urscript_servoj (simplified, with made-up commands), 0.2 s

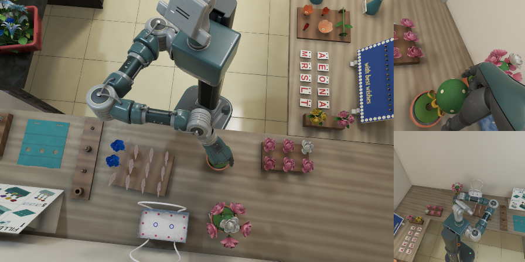R joints 99 3 -84 112 76 -63 46, 331 253 256, -1 3 -100, 35 94 3, 72, tips 14 -12 123, 15 105 123, 6 43 74, -10 40 66, -21 39 60. Torso joints 693. Base. Camera 495 241 1238, -19 -11 -97, -49 87 0
servoj([1.7361, 0.0529, -1.4701, 1.9479, 1.3190, -1.0950, 0.8021])
rq_move(64)
set_thumb([0.014, -0.012, 0.123])
set_index([0.015, 0.105, 0.123])
set_middle([0.006, 0.043, 0.074])
set_ring([-0.010, 0.040, 0.066])
set_little([-0.021, 0.039, 0.060])
set_torso([0.693])
set_base([0.000, 0.000, 0.0000])

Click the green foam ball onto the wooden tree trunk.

servoj([1.7313, 0.0518, -1.4767, 1.9492, 1.3180, -1.0949, 0.8035])
set_thumb([0.014, -0.013, 0.124])
set_index([0.015, 0.106, 0.123])
set_middle([0.006, 0.044, 0.078])
